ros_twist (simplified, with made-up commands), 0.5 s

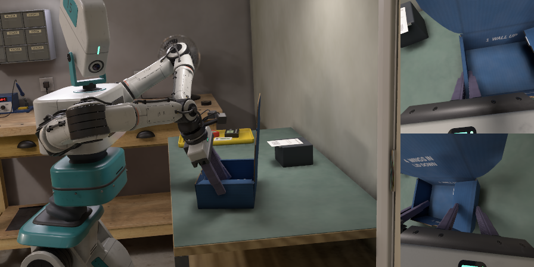R 478 -148 73, 31 33 -89, -2 -93 -35, 53. L 475 78 22, 53 0 -85, -3 -100 -1, 9. Base. Camera 625 -1552 548, -14 96 -23, 99 12 -7

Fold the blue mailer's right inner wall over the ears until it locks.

right_twist: {linear: {x: -0.006, y: 0.001, z: -0.054}, angular: {x: -0.47, y: -0.27, z: -0.06}}
right_gripper: {position: 0.045}
left_twist: {linear: {x: 0.000, y: 0.000, z: 0.000}, angular: {x: 0.00, y: 0.00, z: 0.00}}
left_gripper: {position: 0.000}
cmd_vel: {linear: {x: 0.000, y: 0.000}, angular: {z: 0.000}}
